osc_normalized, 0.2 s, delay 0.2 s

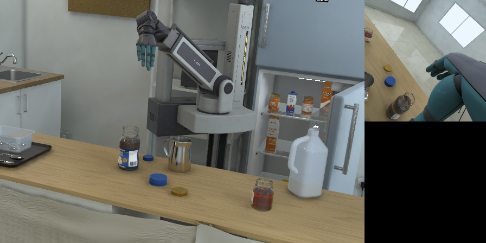R 286 -446 381, 23 -7 -97, 92 -32 24, 93, tips 15 -10 122, 21 103 119, 4 105 123, -13 105 119, -28 102 98. Camera 2077 -1174 670, -87 43 -25, 43 90 8

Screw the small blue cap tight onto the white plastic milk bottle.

[0.003, -0.003, -0.063, 0.000, 0.000, 0.000, -1.00, 0.000, 0.000, 0.000, 0.000, 0.000, 0.000, 0.000, 0.000, 0.000, 0.000, 0.000, 0.000, 0.000, 0.000, 0.000]
